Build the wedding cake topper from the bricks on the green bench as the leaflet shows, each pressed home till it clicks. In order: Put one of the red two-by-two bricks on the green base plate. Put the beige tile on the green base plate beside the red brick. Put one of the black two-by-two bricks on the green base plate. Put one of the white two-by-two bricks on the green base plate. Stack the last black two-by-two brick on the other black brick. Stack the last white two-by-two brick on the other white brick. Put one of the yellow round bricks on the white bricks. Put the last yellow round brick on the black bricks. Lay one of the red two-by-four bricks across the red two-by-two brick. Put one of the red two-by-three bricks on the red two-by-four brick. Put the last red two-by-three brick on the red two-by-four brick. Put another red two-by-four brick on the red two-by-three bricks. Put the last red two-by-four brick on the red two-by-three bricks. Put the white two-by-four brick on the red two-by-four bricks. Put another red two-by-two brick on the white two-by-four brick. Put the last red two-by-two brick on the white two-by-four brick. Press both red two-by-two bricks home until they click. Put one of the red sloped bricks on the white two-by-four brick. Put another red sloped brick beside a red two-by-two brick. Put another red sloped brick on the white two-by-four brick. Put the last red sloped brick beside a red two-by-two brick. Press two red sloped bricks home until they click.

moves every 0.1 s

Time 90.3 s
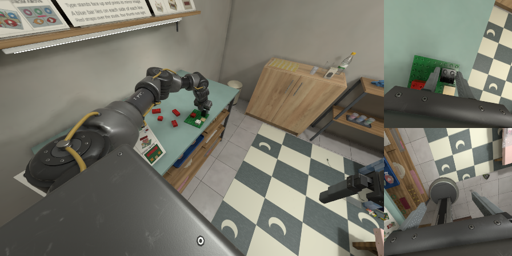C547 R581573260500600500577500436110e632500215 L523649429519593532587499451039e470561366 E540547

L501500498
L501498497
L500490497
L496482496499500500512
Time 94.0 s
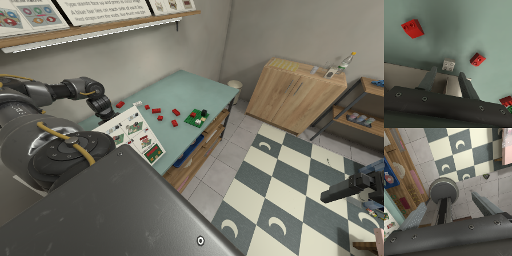C547 R581572260500600500577500436110e632500215 L401644367516598487561500579052e375548320 E540547

L503500499
hold
hold
L504508497
L506516496
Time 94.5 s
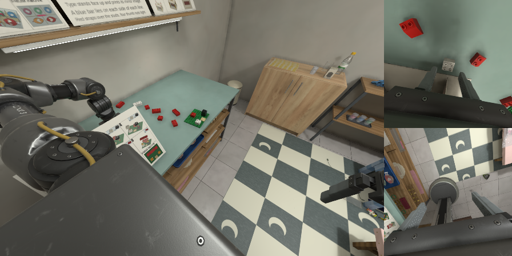C547 R581572260500600500577500436110e632500215 L401646366516598487561500579052e375548321 E540547

L506522496
L505522497
L503518498500499500500
L502513498
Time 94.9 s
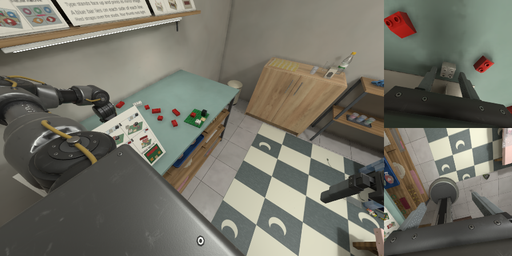C547 R581572260500600500577500436110e632499215 L402654366516598487561500579052e377549323 E540547

L502508498
L502504498
L502502498
hold
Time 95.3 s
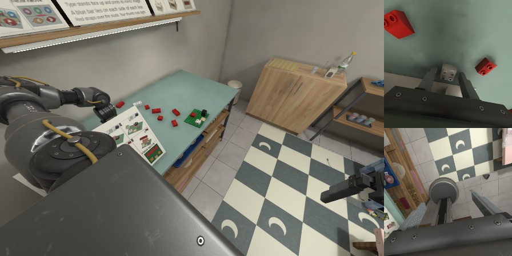C547 R581572260500600500577500436110e632500215 L402655366516598487561500579052e377549324 E540547

hold
L502500499500500500460
L502500499500500500460
L502500498500500500460
hold
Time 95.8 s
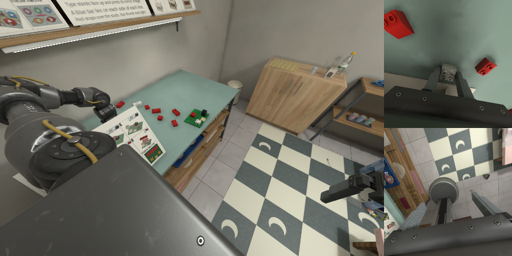C547 R581572260500600500577500436110e632500215 L403655366517598487561500579031e377549324 E540547

L502500498500500500463
hold
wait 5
L502491500499499500500
L503481503499496500500
